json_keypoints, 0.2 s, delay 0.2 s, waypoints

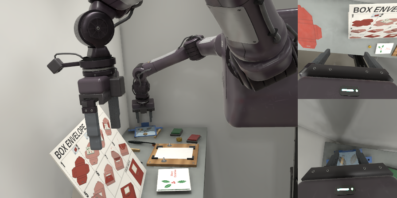R 520 -624 52, 9 -38 -92, -97 -22 0, 54. L 384 267 311, -1 0 -100, 0 -100 0, 110. Base. Camera 167 813 511, 21 -95 -23, -98 -20 -8
{"right": {"points": [509.5, -579.0, 163.0, 556.3, -616.0, 52.6, 484.2, -632.6, 52.3]}, "left": {"points": [384.4, 267.2, 431.2, 383.9, 202.3, 311.2, 383.3, 332.3, 311.3]}, "base": [0.0, 0.0, 0.000]}

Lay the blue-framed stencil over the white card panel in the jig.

{"right": {"points": [509.3, -578.5, 144.4, 555.6, -615.5, 33.7, 483.6, -632.9, 34.1]}, "left": {"points": [383.7, 267.2, 431.3, 383.3, 202.1, 311.3, 383.8, 332.1, 311.3]}, "base": [-0.4, 0.1, 0.000]}
